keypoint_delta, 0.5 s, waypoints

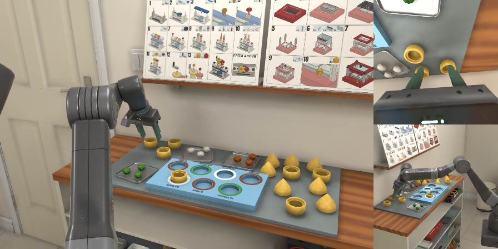R -154 474 1160, 17 92 37, -91 0 42, 58. Base. Camera 1385, -1 35 94, 100 4 0

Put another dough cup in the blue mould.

R478519545505493515505492515
